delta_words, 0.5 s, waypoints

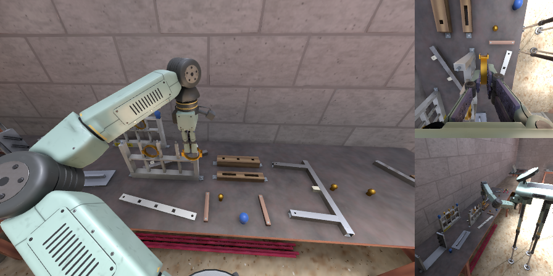R -59 309 397, 1 100 0, -6 0 -100, 11. Base. Head 4 35. Camera 558, 0 57 82, 100 0 0

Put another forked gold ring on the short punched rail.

R left 110 up 31 away 26 tipnear 1 close 11 B500500500
